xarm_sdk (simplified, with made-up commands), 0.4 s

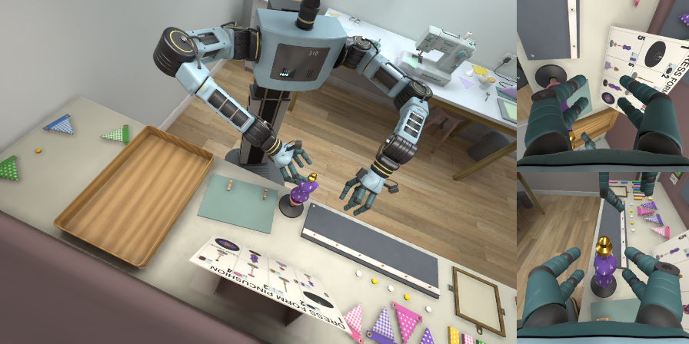R 493 -26 278, 37 77 -52, 90 -43 0, 59, tips 19 -38 131, 19 37 131, -19 37 131, -19 -37 131. L 628 103 288, 38 -40 -84, 81 -30 51, 44, tips 18 30 131, 19 -31 131, -19 -30 131, -19 30 131. Base. Camera 865 -350 937, -49 21 -85, 14 98 16
right.set_servo_cartesian([493.3, -26.2, 278.1, 179.5, -58.8, 65.2])
right.set_gripper_position(447)
right.move_thumb(18.6, -37.6, 131.2)
right.move_index(18.6, 37.4, 131.1)
right.move_middle(-18.6, 37.3, 130.9)
right.move_ring(-18.6, -36.8, 130.9)
left.set_servo_cartesian([627.8, 102.7, 288.0, 148.7, 11.8, 62.3])
left.set_gripper_position(338)
left.move_thumb(18.3, 30.1, 131.1)
left.move_index(18.6, -30.5, 131.5)
left.move_middle(-18.6, -30.1, 131.2)
left.move_ring(-18.6, 30.4, 131.3)
base.move(0.0, 0.0, 0.0)

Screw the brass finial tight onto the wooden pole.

right.set_servo_cartesian([444.7, -35.5, 181.4, 182.4, -65.1, 47.8])
right.set_gripper_position(451)
right.move_thumb(18.6, -37.9, 131.2)
right.move_index(18.6, 37.9, 131.1)
right.move_middle(-18.6, 37.9, 130.9)
right.move_ring(-18.6, -37.3, 130.9)
left.set_servo_cartesian([593.0, 71.3, 299.9, 173.8, 19.1, 117.7])
left.move_index(18.6, -30.6, 131.4)
left.move_middle(-18.6, -30.2, 131.2)
left.move_ring(-18.6, 30.8, 131.2)
base.move(-0.1, -0.1, 0.0)
